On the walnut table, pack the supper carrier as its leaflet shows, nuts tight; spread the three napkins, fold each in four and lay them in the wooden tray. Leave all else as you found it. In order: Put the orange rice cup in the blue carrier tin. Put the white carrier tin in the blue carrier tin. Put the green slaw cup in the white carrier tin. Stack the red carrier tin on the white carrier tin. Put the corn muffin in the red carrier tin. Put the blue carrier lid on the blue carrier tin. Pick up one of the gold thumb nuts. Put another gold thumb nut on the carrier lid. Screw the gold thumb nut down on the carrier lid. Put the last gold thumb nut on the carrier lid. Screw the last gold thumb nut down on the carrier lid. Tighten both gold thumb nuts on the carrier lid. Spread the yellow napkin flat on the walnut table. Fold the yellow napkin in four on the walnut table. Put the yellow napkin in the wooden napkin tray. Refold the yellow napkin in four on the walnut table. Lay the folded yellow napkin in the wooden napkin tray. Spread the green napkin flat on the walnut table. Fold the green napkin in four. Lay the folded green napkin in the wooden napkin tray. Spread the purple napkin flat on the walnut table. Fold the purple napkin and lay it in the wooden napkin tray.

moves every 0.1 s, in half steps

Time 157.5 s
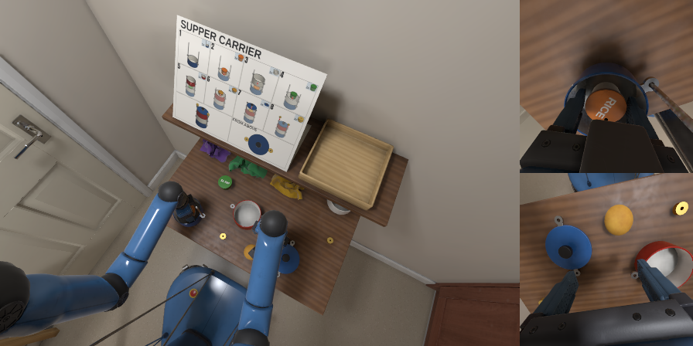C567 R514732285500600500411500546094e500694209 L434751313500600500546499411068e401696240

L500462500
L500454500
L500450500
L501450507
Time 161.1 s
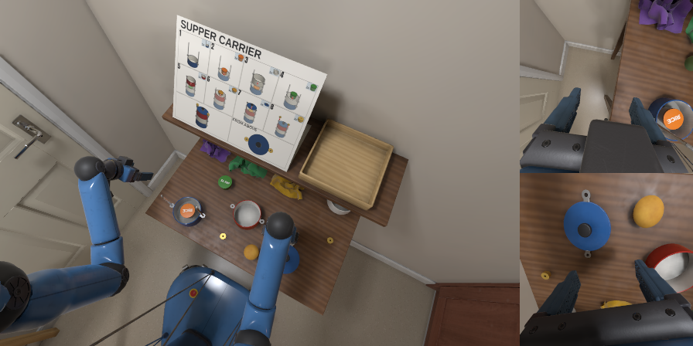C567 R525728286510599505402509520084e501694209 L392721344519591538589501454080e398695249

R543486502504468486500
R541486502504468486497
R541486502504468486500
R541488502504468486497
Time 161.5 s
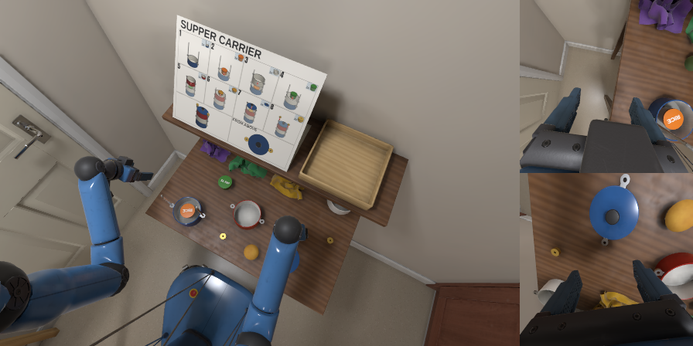C567 R534725286518598511402518495078e501694208 L392721344519591538589501454080e398695249

R541488502504468486500
R543486502503470488500
R542486504503468488500
R542486504504466486495
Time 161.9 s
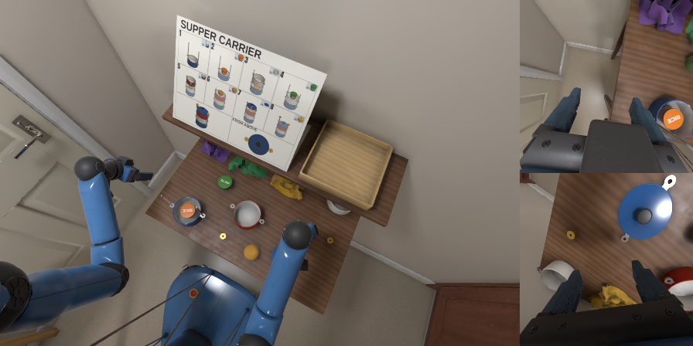C567 R544723287523596519408527472073e502694207 L392721344519591538589501454080e398695249

R540486503506468487500
R540486503506468487497
R540486503504468486500
R540486503504470486497
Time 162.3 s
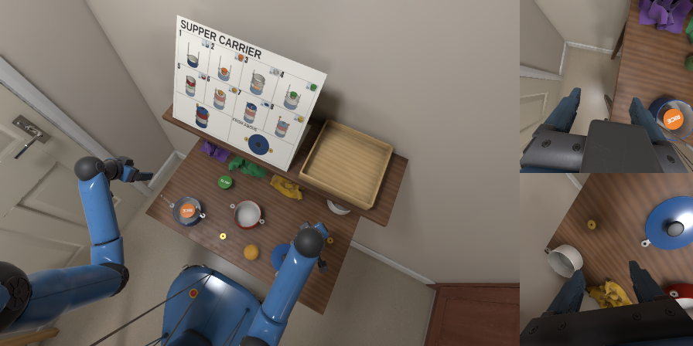C567 R552720288526593527419536454070e503694205 L392721344519591538589501454080e398695249

R540484503504470486500
R540484503504468486500
R540486503504468486500
R539486503503468488495
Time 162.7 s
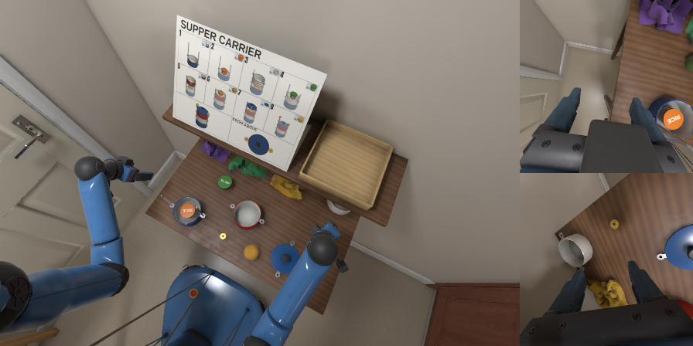C567 R562717289527589538439546436062e505694205 L392721344519591538589501454080e398695249

R536486504503470488500
R534488503505472489500
R530490503504476491500
R523492502502482492500
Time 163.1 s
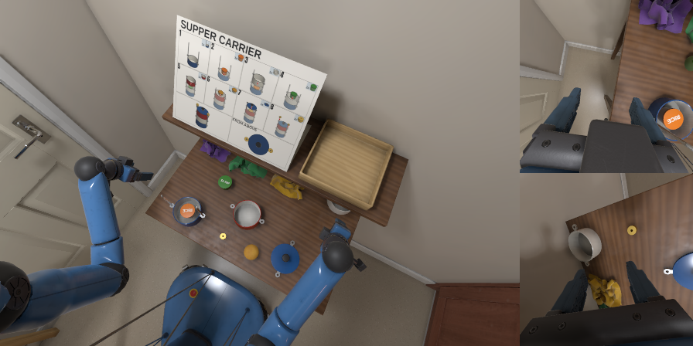C567 R569714290525586545456552426062e507694205 L392721344519591538589501454080e398695249

R515494500501488494500
R508496502502492496497
R504498500501496498497
R500498500500500500497
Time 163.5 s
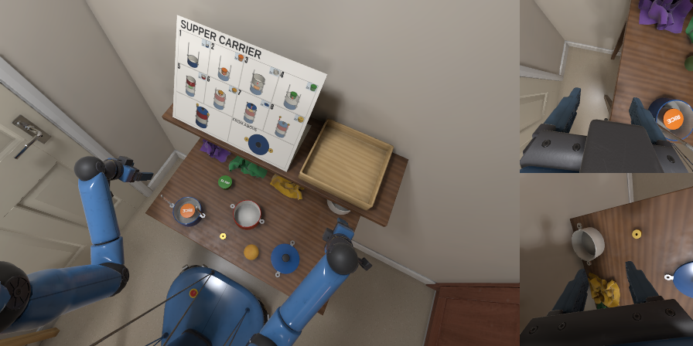C567 R571713290524585547462553424060e508694205 L392721344519591538589501454080e398695249

hold
hold
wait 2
R501504498 L498502499
R501514498e500514500 L498512499e499514502
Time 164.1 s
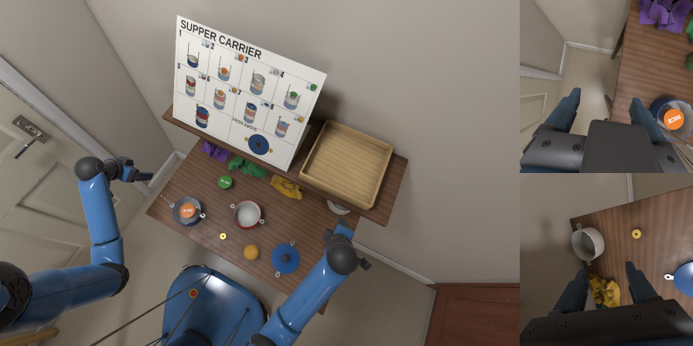C567 R570714290524585547461553425059e508694205 L392721344519591538589501454080e398695249

R500528500e502530501 L500528500e499530502
R500540500e500540500 L500542500e500540500
R500550500e499542497 L500550500e501542498
R500550500e499542497 L500550500e501542498
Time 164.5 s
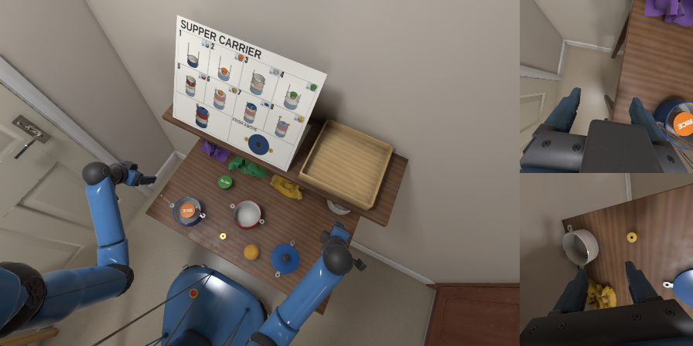C567 R570724290524585547461553425059e508701205 L392731344519591538589500454080e398703248

R500544500e500540500 L500544500e500540500
R500540500e500540500 L500540500e500540500
R498538499e500540500 L500536500e499540502
R498538499e500540500 L500538500e499540502
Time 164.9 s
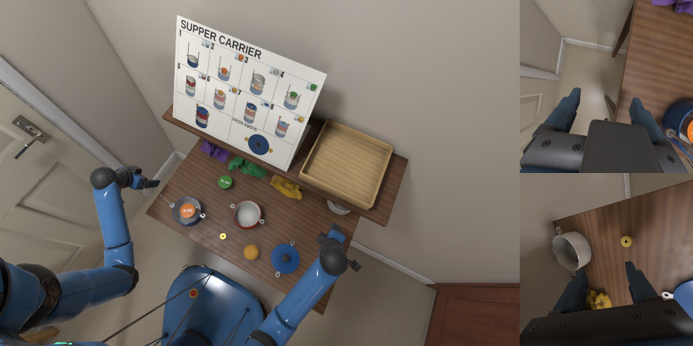C567 R570733290524585547461553425059e508710205 L392740344519591538589501454080e398712248

R500536500e502540501 L500538500e499540502
R500538500e502540501 L500538500e500540500
R500536500e502540501 L500534500e499540502
R500528500e503540504 L500526500e500540504
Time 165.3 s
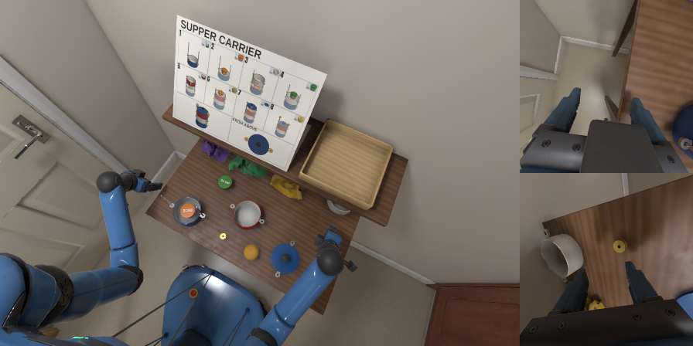C567 R570741290524585547461553425059e508719205 L392748344519591538589501454080e398721248

R500512500e503524504 L500514500e498524504
hold
hold
hold
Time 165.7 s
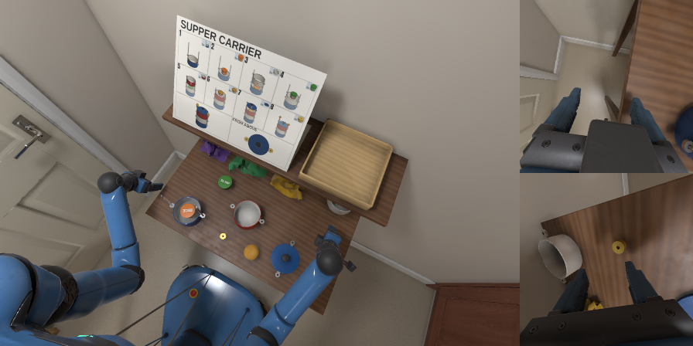C567 R570742290525585547461553425059e508722205 L392750344519591538589501454080e398724249

hold
R504502506
R507502512
R513502524
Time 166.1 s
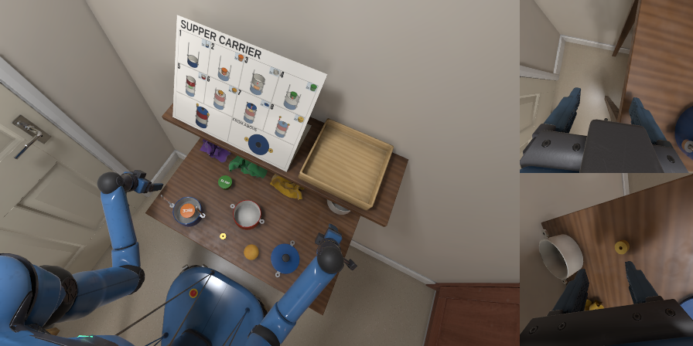C567 R571742292524585547461553425059e509722206 L392750344519591538589501454080e398724249

R520504533
R525504545
R529504551501502503500
R529506556
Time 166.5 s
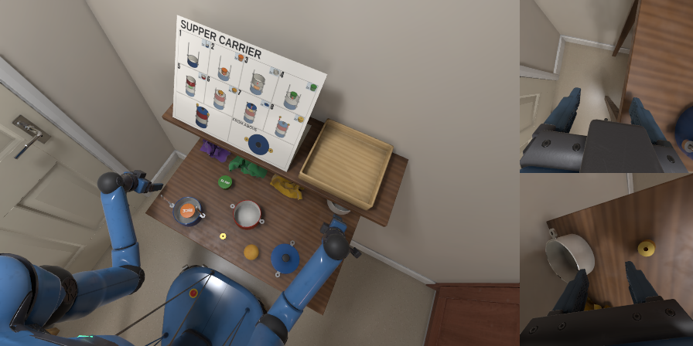C567 R577743302524585547460553425059e515719214 L392750344519591538589501454080e398724249

R529506556500502500500
R527506550500502500500
R525506547499502502500
R522508539496502503500
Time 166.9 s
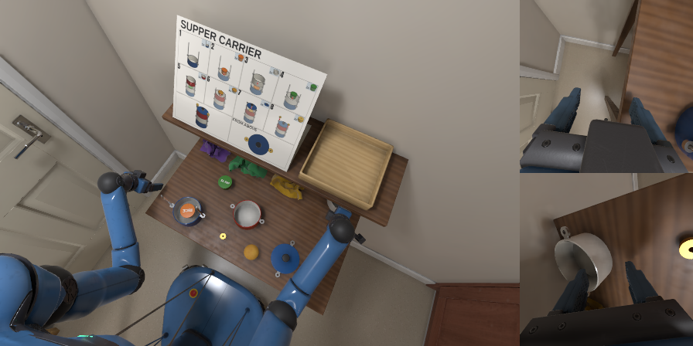C567 R583745313524586546458551425059e521714224 L392750344519591538589501454080e398724249

R517510530492500503500
R510512520489500506500
R506514511485500508500
R504516506485500508500
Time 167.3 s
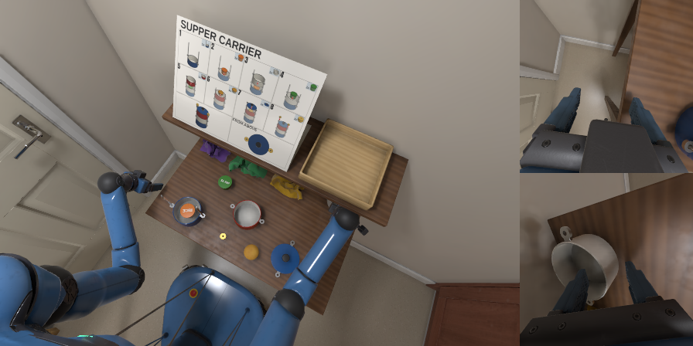C567 R585748317519591537456542421059e526709231 L392750344519591538589501454080e398724249

R503514504483500508497
R500514500482500509500
R500512500482500509500
R498512499482500509492
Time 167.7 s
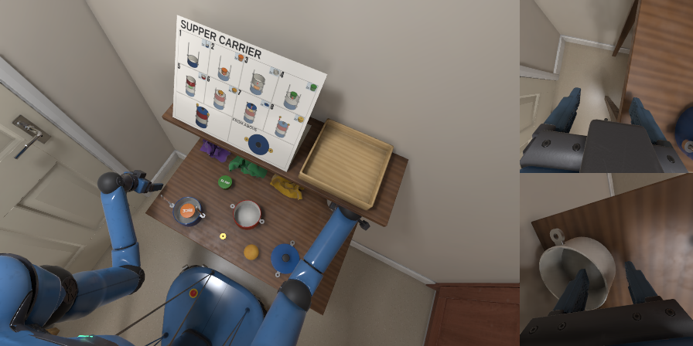C567 R586752318513596525453528416052e531703238 L392750344519591538589501454080e398724249

R498510499483500508487
R499510497483500508500
R498508495482500509489
R498504495482500509500
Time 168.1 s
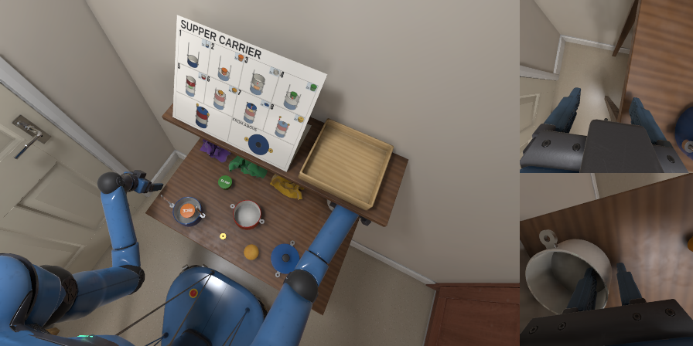C567 R585754317506599512452513413034e534696244 L392750344519591538589501454080e398724249

R498502495485500508490
R498502495485500508500
R498500495488500507500
R499498497491500505500
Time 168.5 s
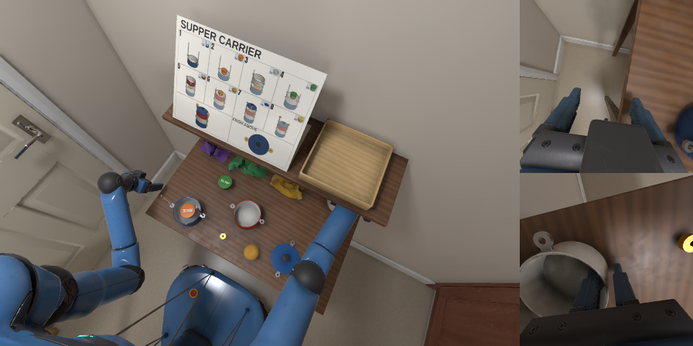C567 R585754316500600502452502412024e538689250 L392750344519591538589501454080e398724249

hold
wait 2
R498500499500500500476
hold
hold
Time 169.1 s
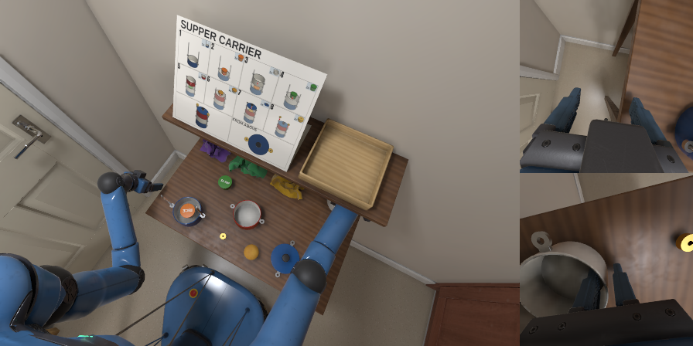C567 R585754316500600500452500412024e539687251 L392750344519591538589501454080e398724249

R500498500
hold
hold
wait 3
R500500500500500500500
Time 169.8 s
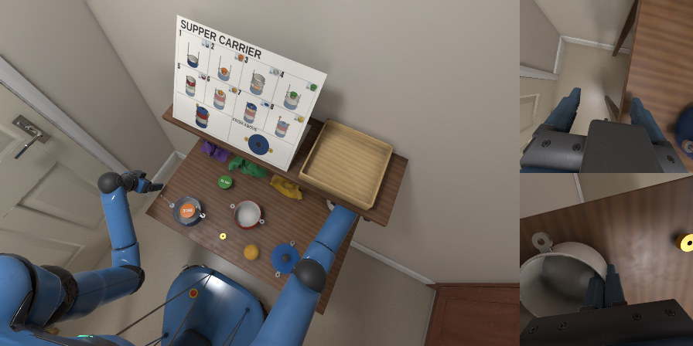C567 R585754316500600500452500412006e539687251 L392750344519591538589501454080e398724249

hold
hold
hold
hold
R499498497501500498500
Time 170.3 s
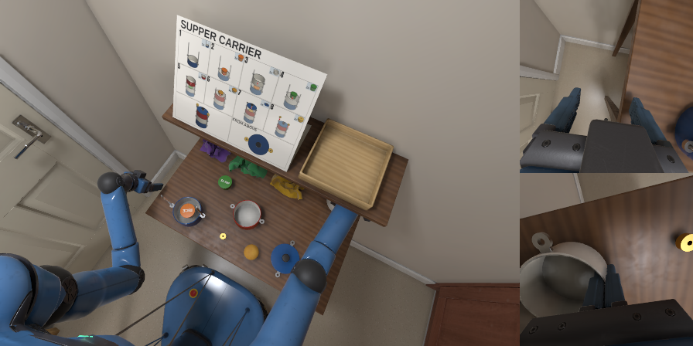C567 R585754316500600500452500412006e539687251 L392750344519591538589501454080e398724249

R497496496504500497500
R497494492509500495500
R493492486514500493500
R488490479518500491500 L499498497
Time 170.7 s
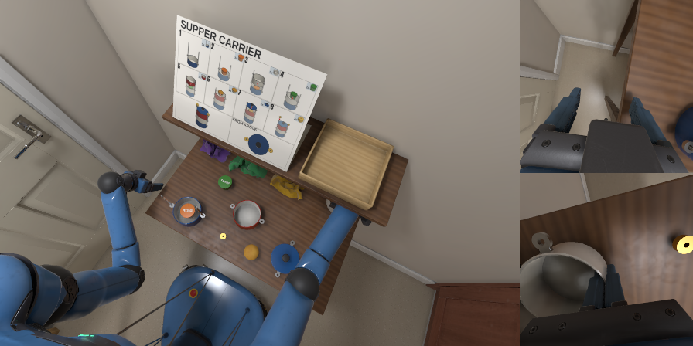C567 R584753314503600506452507413006e535695245 L392750344519591538589501454080e398724249

R482488472520500490500
R480488467523500489500
R478486463520500490500
R474482461514498493500
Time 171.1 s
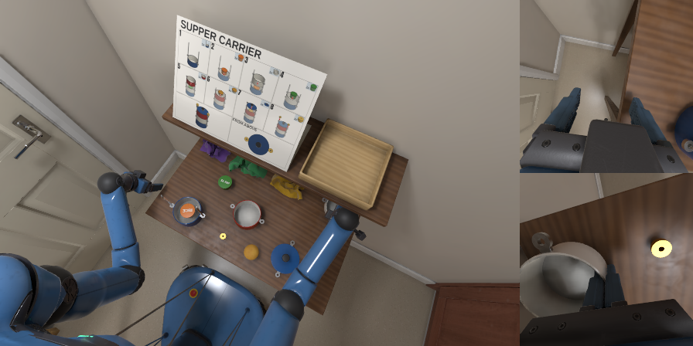C567 R579751307511597522453525415006e526709231 L392750344519591538589501454080e398724249

R471480458509496495500
R468480454502496496500
R467482453498496499500
R463488452495496502500
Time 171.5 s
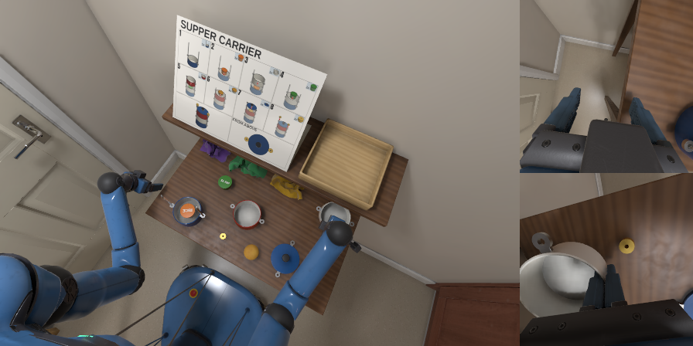C567 R572746296513596525456528414006e519716222 L392750344519591538589501454080e398724249

R460492448489496504500
R460496448487494505500
R459498450489494506500
R463500456489496506500
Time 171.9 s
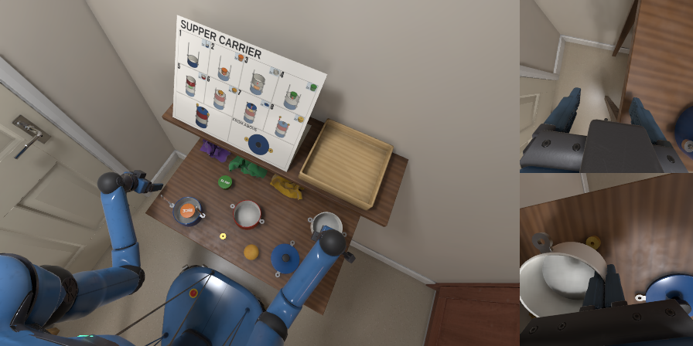C567 R563746284509598517459519411006e515719216 L392750344519591538589501454080e398724249

R470500464489498504500
R480498477494498504500
R487500485496498503500
hold
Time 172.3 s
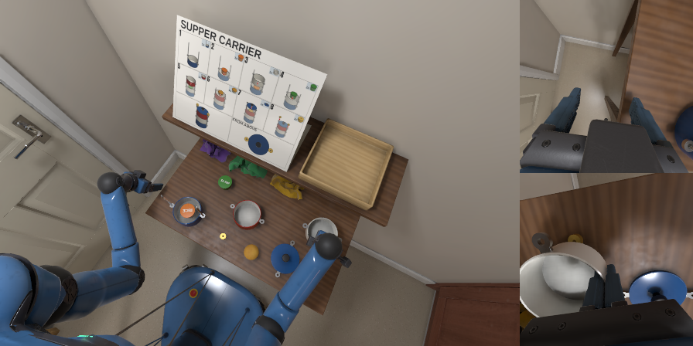C567 R559746280506599512460514409006e512720213 L392750344519591538589501454080e398724249

hold
R500498500
hold
R500496500
R500490500e500492500 L500492500e499492502
R500480500e500482500 L500482500e499482502
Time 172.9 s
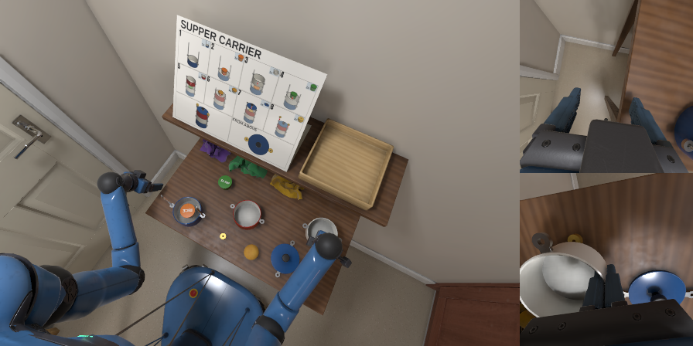C567 R559745280506599512460513409006e512719213 L392749344519591538589500454080e398723249

R500468500e498470499 L500470500e500468500
R498458499e500460500 L500458500e499460502
R498448499e501456503 L498448499e498458504
R500450500e501458503 L498450499e498460504
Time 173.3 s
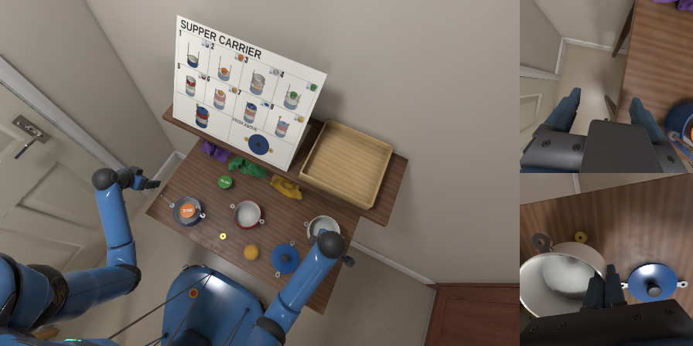C567 R559737280506599512460514409006e513711214 L392740344519591538589501454080e398715249

R500452500e501460503 L500454500e499460502
R501460498e500460500 L501462498e500460500
R500460500e498460499 L501462498e500460500
R500460500e500460500 L500460500e500460500
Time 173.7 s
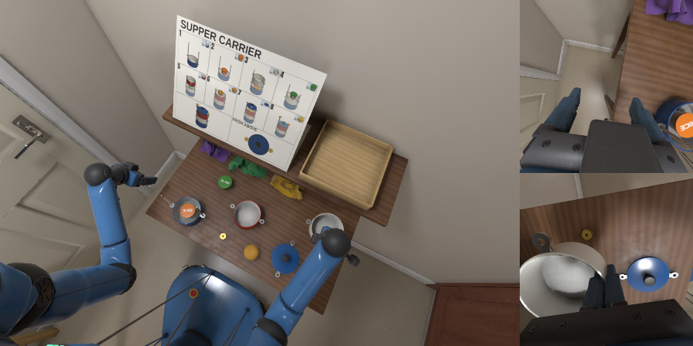C567 R559727280506599512460513409006e513703214 L392731344519591538589501454080e398707249

R500458500e500460500 L500458500e499460502
R500458500e500460500 L498460499e500460500
R500458500e500460500 L498460499e500460500
R498460499e498460499 L500462500e500460500
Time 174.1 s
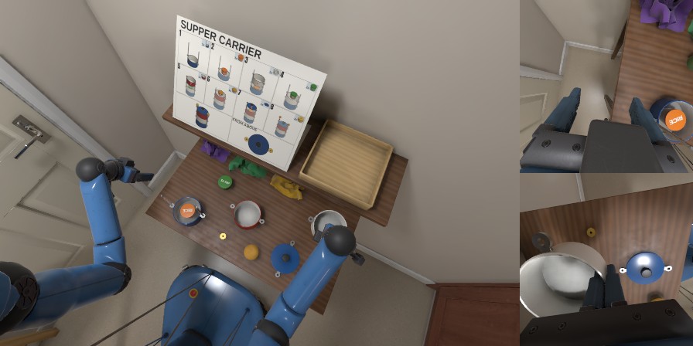C567 R559719280506599512460514409006e513694214 L392723344519591538589501454080e398698250

R499460497e499460497 L501462498e500460500
R501460498e498460499 L501460498e500460500
R500458500e500460500 L500458500e500460500
R500462500e498460499 L500464500e500460500
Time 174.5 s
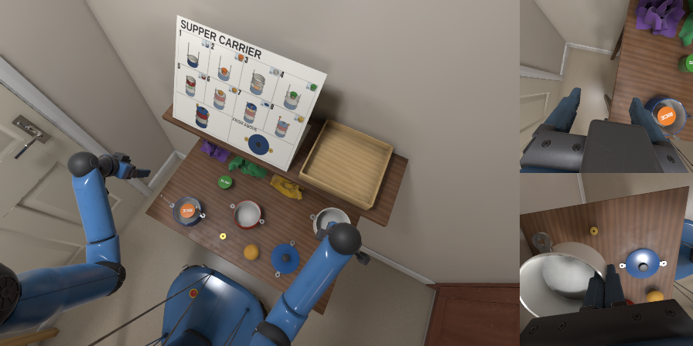C567 R559709280506599512460514409006e513685214 L392713344519591538589501454080e398689249

R500472500e497464496 L498476499e502462496
Re497480496 L498488499e502478496
hold
hold
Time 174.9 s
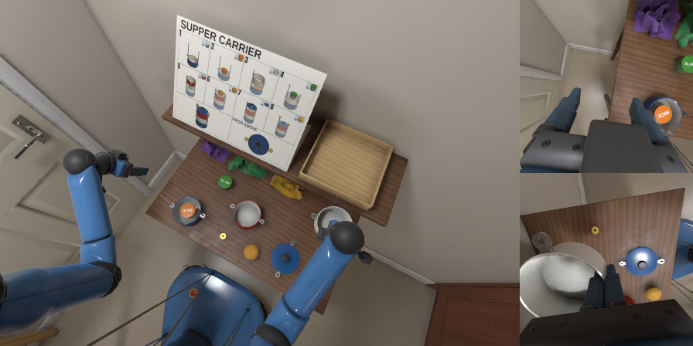C567 R559707280506599512460513409006e512680213 L392710344519591538589500454080e398684249

hold
hold
hold
R498496499 L504498497 B500501500
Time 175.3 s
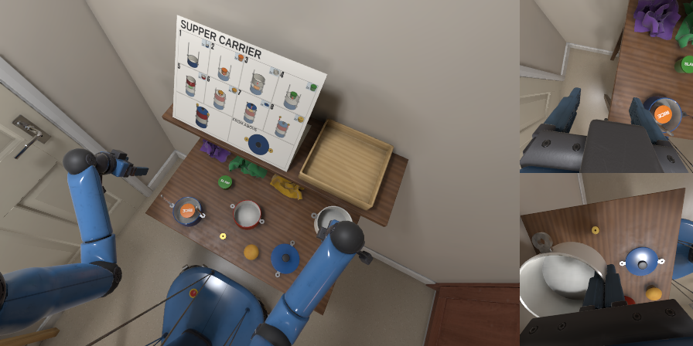C567 R559706280506599512460514409006e512680213 L392710344519591538589501454080e398684249

L507498494 B500503500
L511500494 B500507500
L514500493 B500510500
L516500490 B500512500
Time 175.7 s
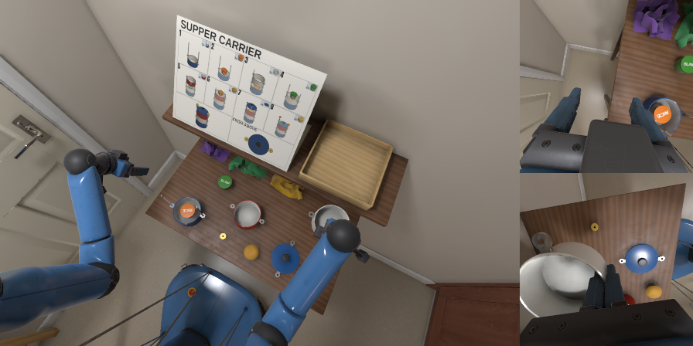C567 R556706281506599512460514409006e510680214 L393709344519591538589501454080e397684248

L518500489 B500513500
L523500489 B500514500
L524498487 B500513500
L522498486 B500512500
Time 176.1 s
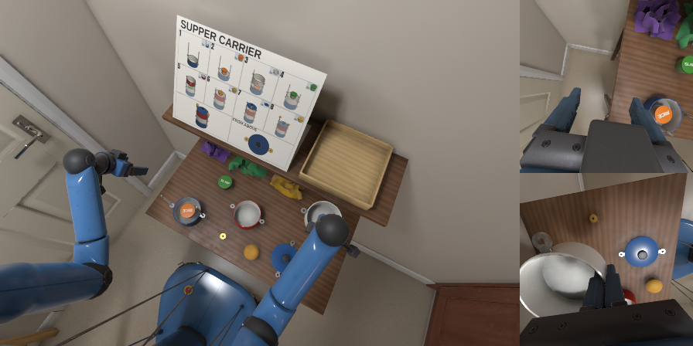C567 R550706284506599512460514409006e505680217 L392710344519591538589501454080e392684248

L520500490 B500511500
L515500492 B500509500
L510498493 B500506500
L506498496 B500503500
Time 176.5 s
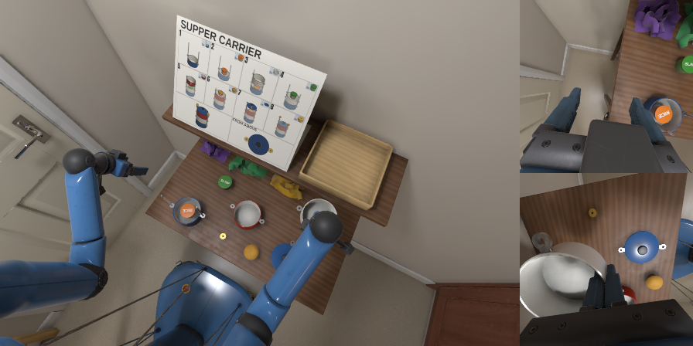C567 R547706286506599512460514409006e501680219 L392710344519591538589501454080e389684247

R503498499
hold
hold
hold
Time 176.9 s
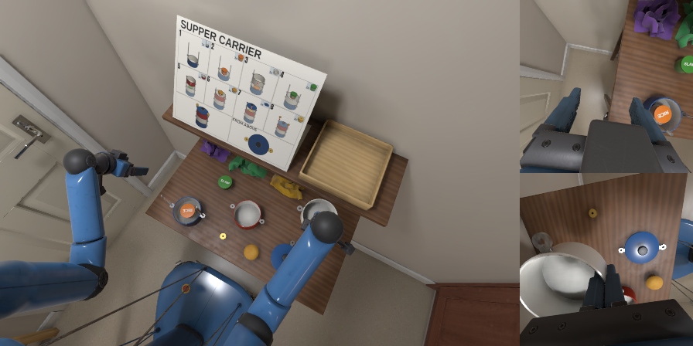C567 R548706286506599512460514409006e501680219 L392710344519591538589501454080e389684247

L497500501
hold
hold
hold
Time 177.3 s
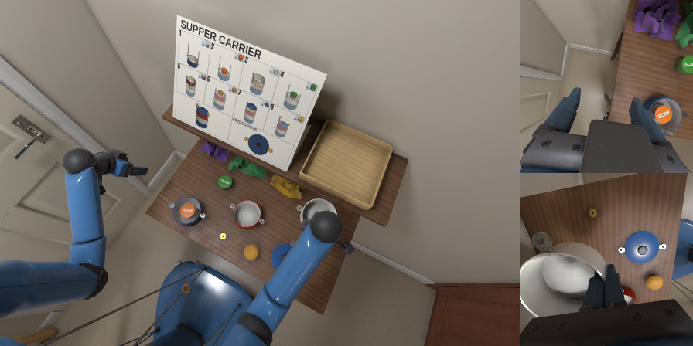C567 R547706286506599512460514409006e501680219 L392710344519591538589500454080e389684248

R498498499
R491498500
R480498504503500499500
R460498510504498497500
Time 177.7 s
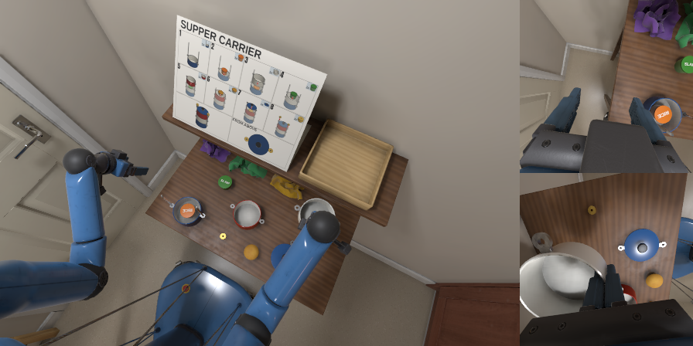C567 R545706286507599513460515410006e500680218 L392710344519591538589501454080e389684248

R442500515506498496500
R429500515506498496500
R421500518508498497500
R416500520508498497500
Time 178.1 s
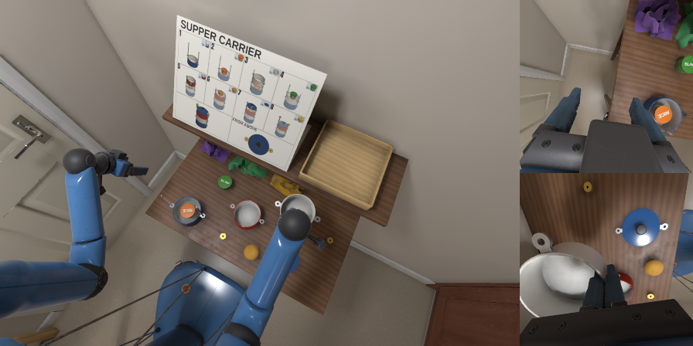C567 R531706290509598517462519410006e494682214 L392710344519591538589501454080e389684248

R414500519509498495500
R416500520509496495500
R416500520508496497500
R416500520508498497500
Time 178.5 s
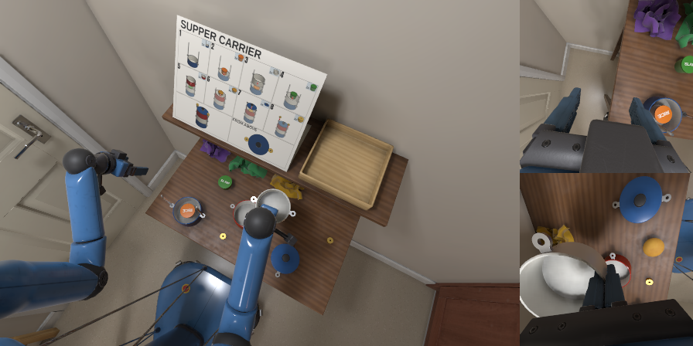C567 R512707294512597523464526410006e488683210 L392710344519591538589501454080e389684248

R414500519508498497500
R414498515
R413498510500498500500
R413498508496496503500
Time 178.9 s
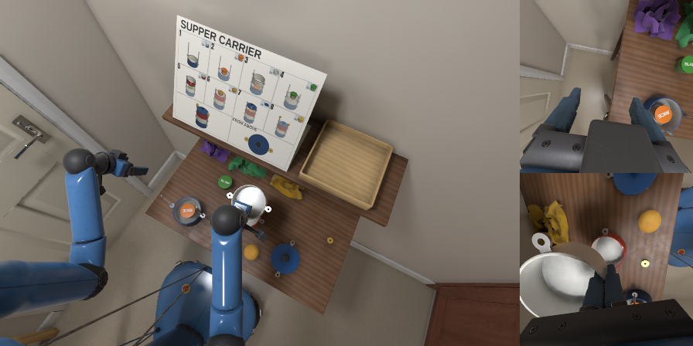C567 R493707297514596526466529411006e485683209 L392710344519591538589501454080e389684248

R412498503495496502500
R412498503494496504500
R413498501494498504500
R413496501494498504500
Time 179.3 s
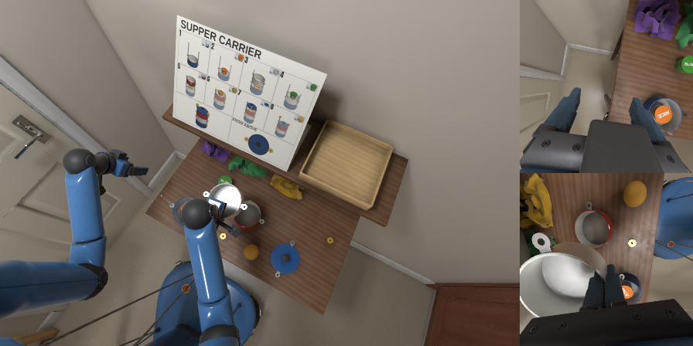C567 R473707298511597521467524409006e481683214 L392710344519591538589501454080e389684248

R413496501494496504500
R411496502494496504500
R411498502493498506500
R411498502490500507500
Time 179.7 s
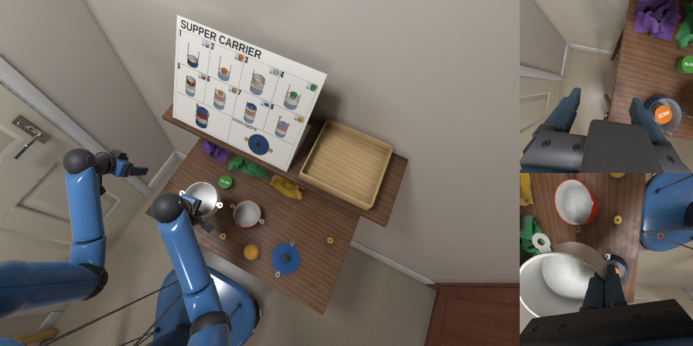C567 R451707298508599515469517407006e475681221 L392710344519591538589501454080e389684248

R414500504489498506500
R417500508488498507500
R424504506487500509500
R441508503488500507500
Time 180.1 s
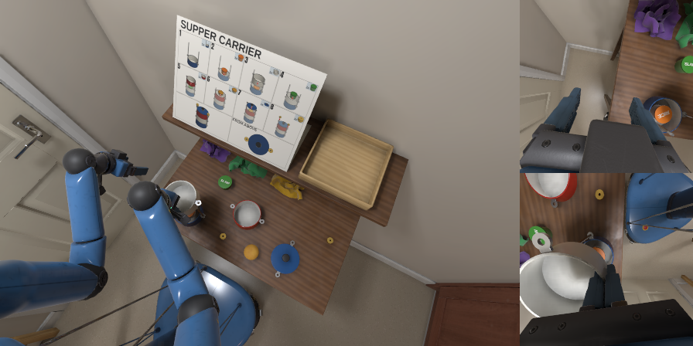C567 R433708300503600505469505405006e468676229 L392710344519591538589501454080e389684248

R462512502491500505500
R479518501496500505500
R492524498496500503500
R500524500499500502500
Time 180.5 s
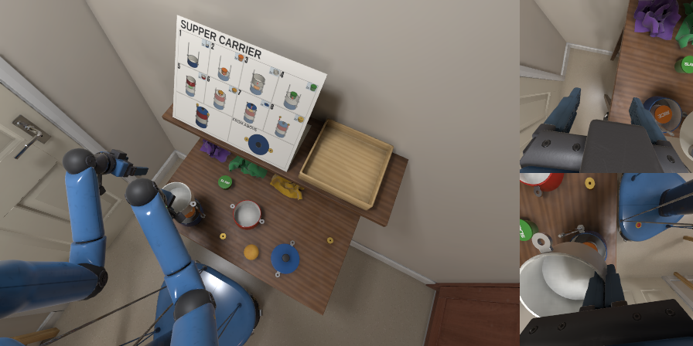C567 R429713300500600500469500405006e466675232 L392710344519591538589501454080e389684248

R500522500
R500520500
R501518498500500500500
R500512500
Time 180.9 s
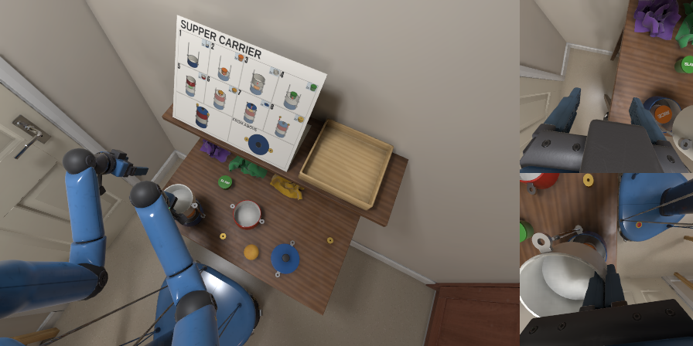C567 R429717300500600500469500405006e466676231 L392710344519591538589501454080e389684248

R500506500
hold
hold
hold
R500502500
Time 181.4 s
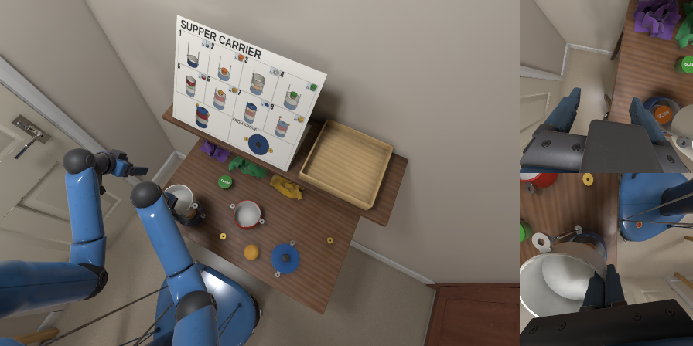C567 R429718300500600500469500405006e467676231 L392710344519591538589501454080e389684248

R500506500
R499510502
R499512502
R499510502500502500500
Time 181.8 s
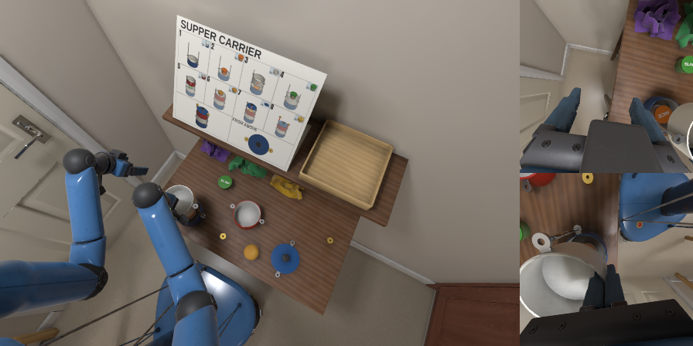C567 R429720300500600500468500405006e467676231 L392710344519591538589501454080e389684248

R500508500
hold
R500500500
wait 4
R499500502
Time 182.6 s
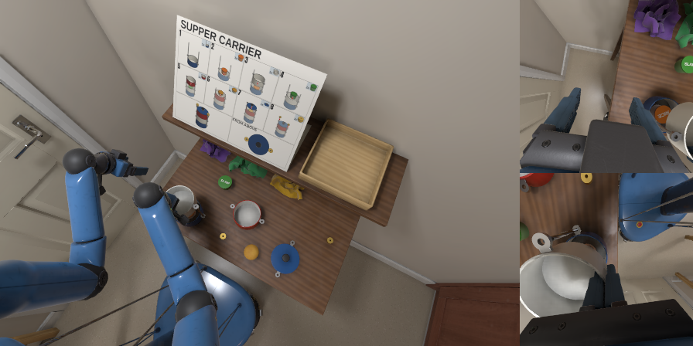C567 R429721300500600499468499405006e467676231 L392710344519591538589501454080e389684248

R499502502
R500504500
R501504498
R501506498
